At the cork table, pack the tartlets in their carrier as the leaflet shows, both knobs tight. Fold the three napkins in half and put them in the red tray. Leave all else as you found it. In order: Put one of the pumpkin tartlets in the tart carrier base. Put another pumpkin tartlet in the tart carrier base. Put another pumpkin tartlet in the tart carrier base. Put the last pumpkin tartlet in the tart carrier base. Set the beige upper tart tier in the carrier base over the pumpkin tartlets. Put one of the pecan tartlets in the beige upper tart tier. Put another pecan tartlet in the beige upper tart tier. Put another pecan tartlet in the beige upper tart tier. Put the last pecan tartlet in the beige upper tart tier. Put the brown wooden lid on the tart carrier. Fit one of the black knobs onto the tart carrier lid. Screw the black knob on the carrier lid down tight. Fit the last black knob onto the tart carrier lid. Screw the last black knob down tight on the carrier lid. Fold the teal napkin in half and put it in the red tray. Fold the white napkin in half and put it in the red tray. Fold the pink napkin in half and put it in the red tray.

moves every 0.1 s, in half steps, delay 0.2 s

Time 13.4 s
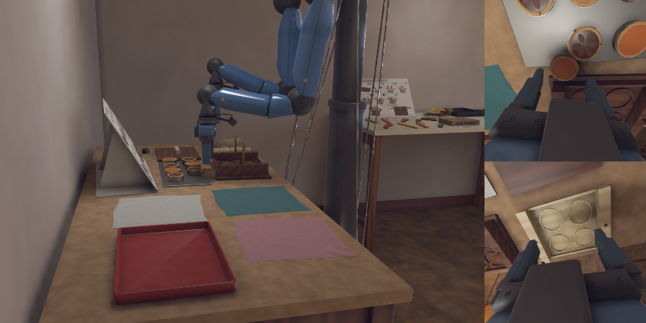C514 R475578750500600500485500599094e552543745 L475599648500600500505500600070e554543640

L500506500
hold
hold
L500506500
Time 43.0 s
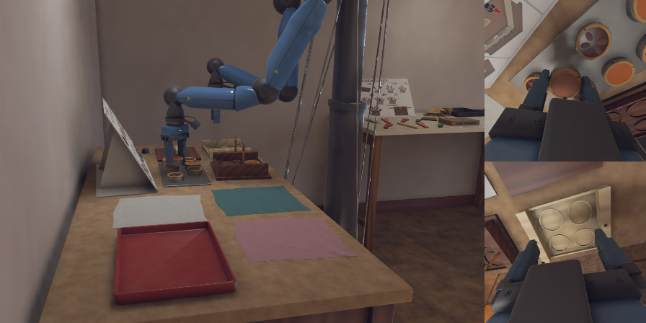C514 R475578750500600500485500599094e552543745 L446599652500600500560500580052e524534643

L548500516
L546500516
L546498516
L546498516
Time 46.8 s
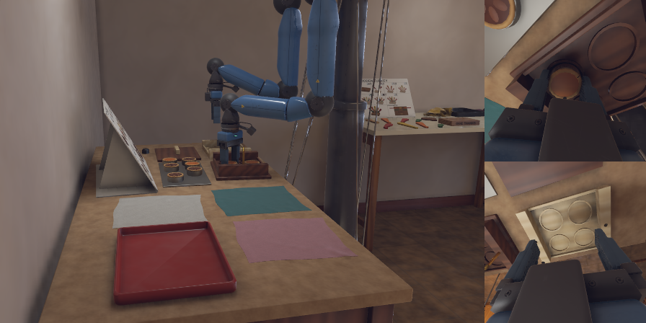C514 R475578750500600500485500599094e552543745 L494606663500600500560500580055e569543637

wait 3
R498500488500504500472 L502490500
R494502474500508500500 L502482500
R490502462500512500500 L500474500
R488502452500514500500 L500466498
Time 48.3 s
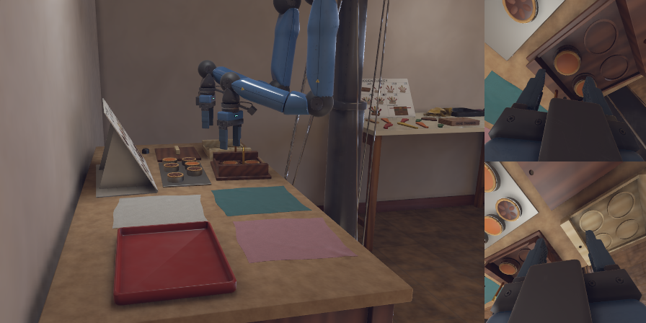C514 R468580721500600500517500599066e542543743 L494587661500600500560500580064e569543637

R479504416498528500500 L500492442500484500500
R479504416498528500500 L500496442500482500500
R479504418498526500500 L500498442500482500500
R479508418498526500500 L498500442498482500500
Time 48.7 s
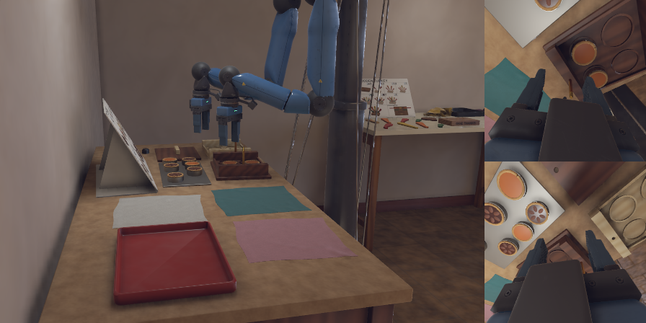C514 R463581703500600501537499593066e533541737 L493582650500600501552499585064e570543638

R481520422500524500500 L498500442498482500500
R483534430500522500500 L498498444500482500500
R490548448498514502500 L498498446500484500500
R496560464 L500498450498486500500
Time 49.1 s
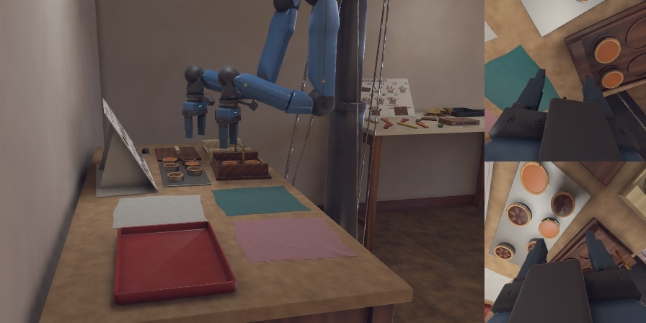C514 R459584685500600501554499584066e524538729 L493582637500600501540499592064e570543639

R498560480 L500498456498486500500
R500552490 L500498464500488500500
R502540494 L500500472500492500500
R502528496 L498500480498494500500
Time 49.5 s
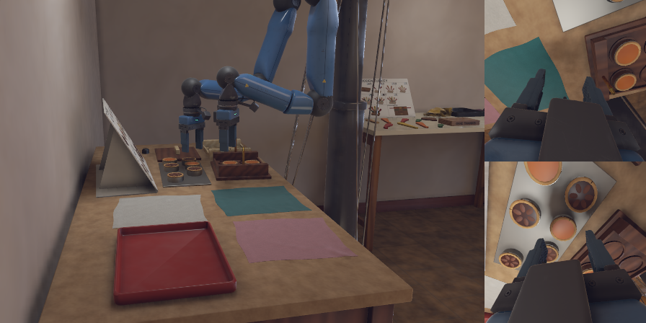C514 R458596676500600500559500580066e521536724 L493582626500600501529499596064e569543639

R500514498 L498498490
L500498496
hold
hold
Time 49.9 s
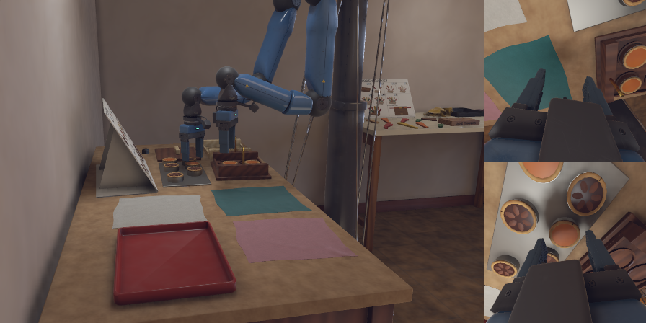C514 R458602675500600500559500581066e521536724 L493581621500600500524500597064e568543639

R500508500
R500518500
R498526500500500498500
R498528500
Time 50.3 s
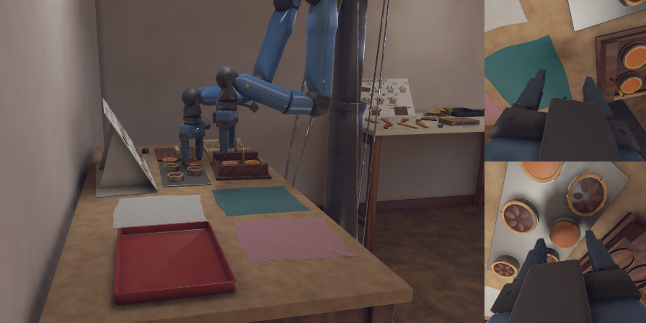C514 R458603675499600500559500581066e521536724 L493581621500600500524500597064e568543639

R500526500
R502520500
R502510500
hold
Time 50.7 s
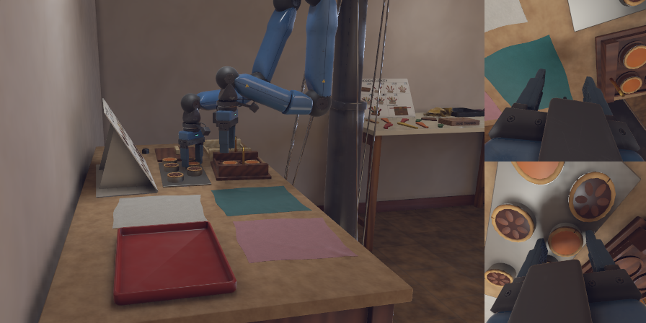C514 R457609675501600500559500581066e519535723 L493581621500600500524500597064e568543639

R500500500
hold
R500500500500500500497
hold
hold
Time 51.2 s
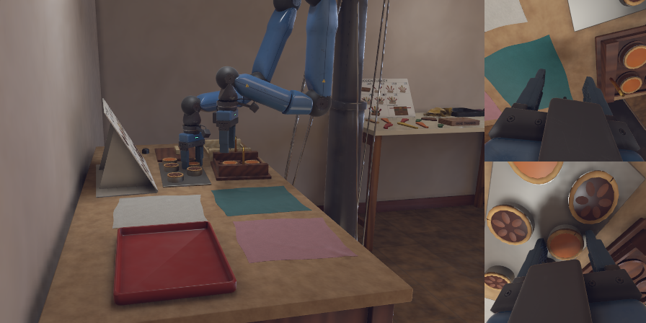C514 R458610675500600500559500581066e519535722 L493581621500600500524500597064e568543639

hold
R500500500500500500497
hold
R500498500500500500497
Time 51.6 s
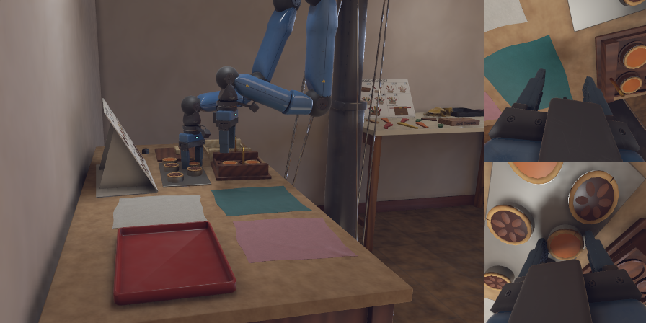C514 R458610675500600500559500581060e519535722 L493581621500600500524500597064e568543639

hold
R500500500500500500497
hold
hold
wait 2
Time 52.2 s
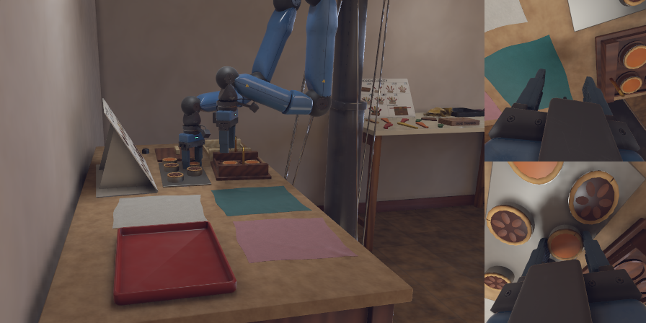C514 R458611675500600500559500581056e519535722 L493581621500600500524500597064e568543639

R500498500500500500497
hold
hold
hold
hold
hold
R500500500500500500497
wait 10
R500496502
R500492500
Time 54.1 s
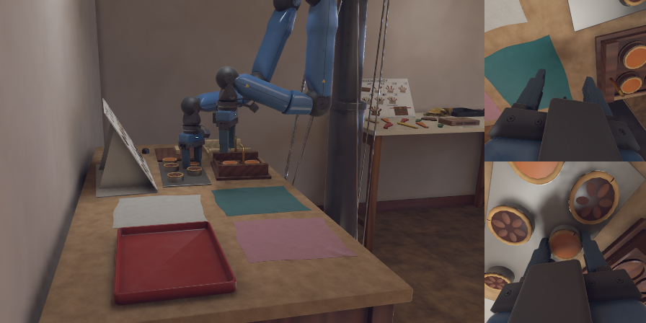C514 R457610675500600500559500581052e519535722 L493581621500600500524500597064e568543639

R502488500
R502484500
R500480500
R500476500
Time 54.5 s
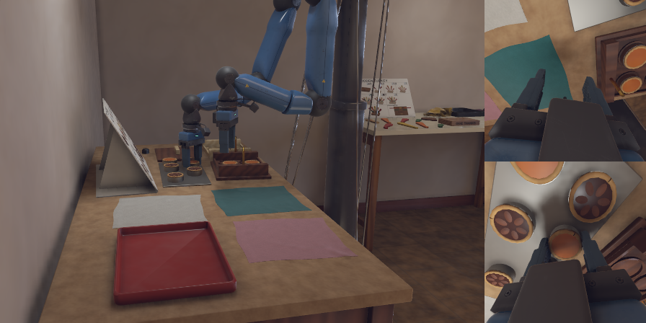C514 R458609675500600500559500581052e519535723 L493581621500600500524500597064e568543639

R502474502
R504472502
R512470504
R524474506
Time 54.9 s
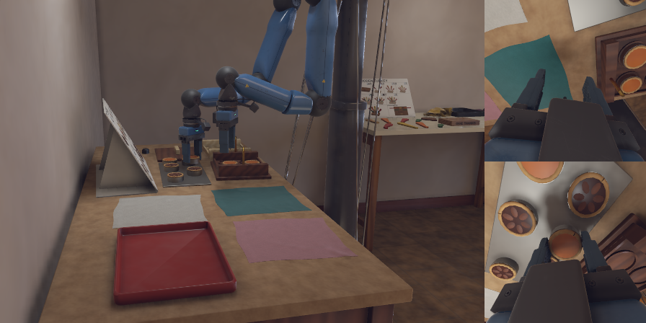C514 R458603675500600500559500581052e520536723 L493581621500600500524500597064e568543639

R534484510
R542492512
R548496514
R550498514
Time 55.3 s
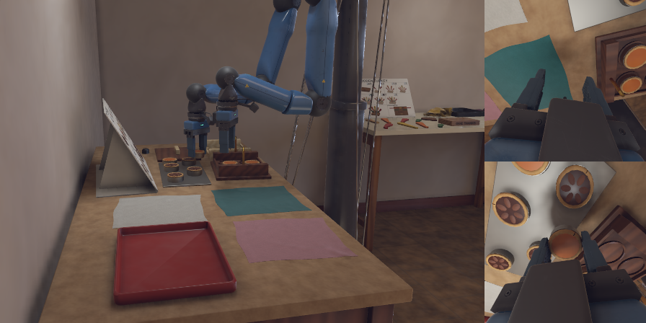C514 R463599676500600500559500581052e525538726 L493581621500600500524500597064e568543639

R550498514
R550498514
R552498514
R552498514
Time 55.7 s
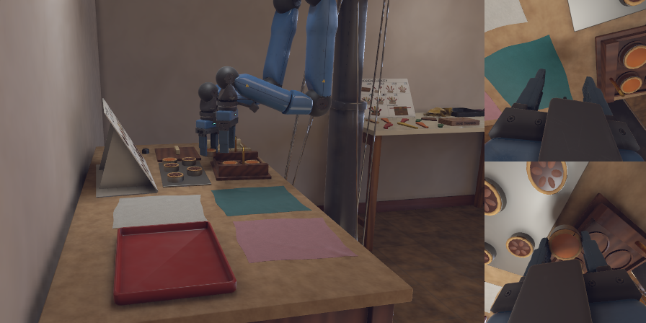C514 R474598680500600500559500581052e533541732 L493581621500600500524500597064e568543639

R552498512500500500500
R552498510
R552500508
R552500508
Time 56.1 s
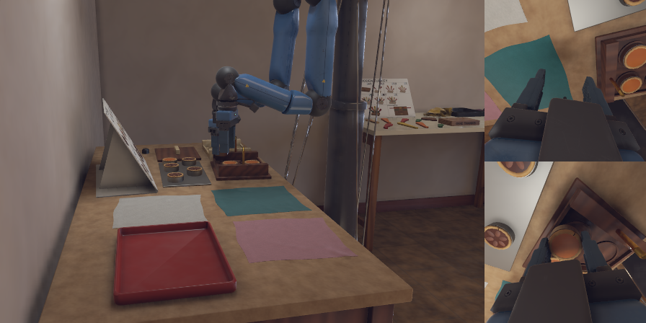C514 R486598682500600500559500581052e541543738 L493581621500600500524500597064e568543639

R552500508
R552500510
R550500510
R546500508
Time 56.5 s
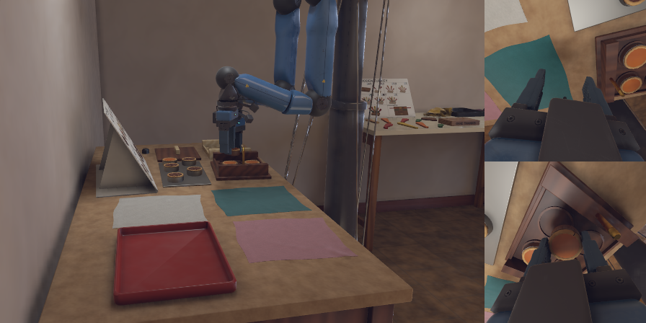C514 R497598684500600500559500581052e548543744 L493581621500600500524500597064e568543639

R542502506
R536504504
R528512504
R520518504
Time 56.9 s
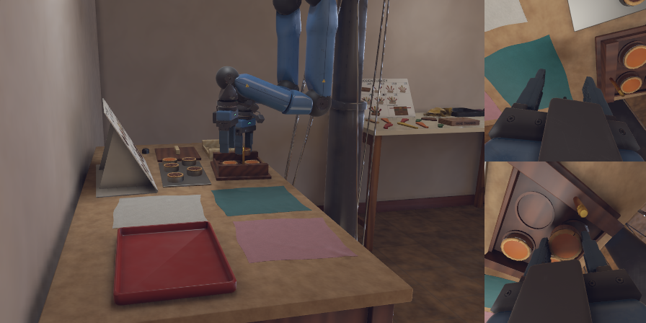C514 R507598686500600500559500581052e553543751 L493581621500600500524500597064e568543639

R510520504
R504518500
R502514500
R500508500
